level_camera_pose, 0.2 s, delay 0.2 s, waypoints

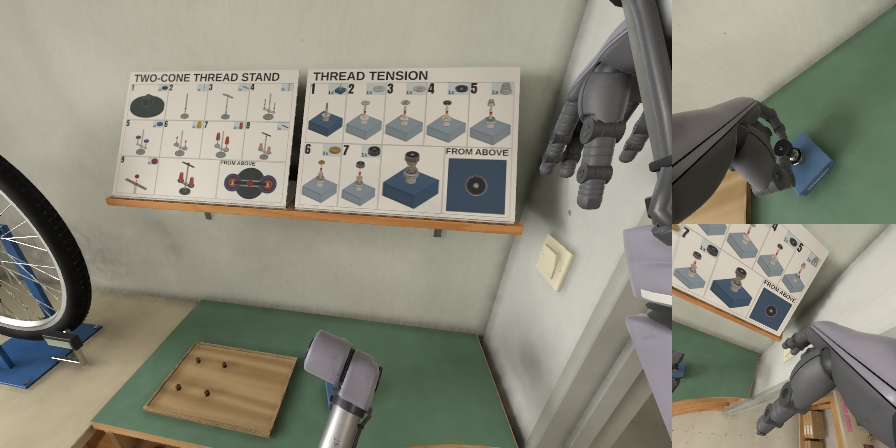R 239 77 273, 0 100 0, 43 0 90, 96, tips 15 -12 123, 26 105 124, 5 106 125, -16 106 122, -40 102 103. L 10 619 452, 0 100 1, -9 1 -100, 9, tips 15 -29 108, 22 -61 109, 5 -44 64, -12 -42 57, -27 -39 53. Base. Head 25 25. Camera 688, 0 42 91, 100 0 0
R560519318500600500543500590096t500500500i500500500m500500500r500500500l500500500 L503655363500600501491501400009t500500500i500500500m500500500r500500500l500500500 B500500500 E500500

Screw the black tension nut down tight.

L503655363500600500462500408000t503485494i499513493m500499499r500498499l500499499 E500501
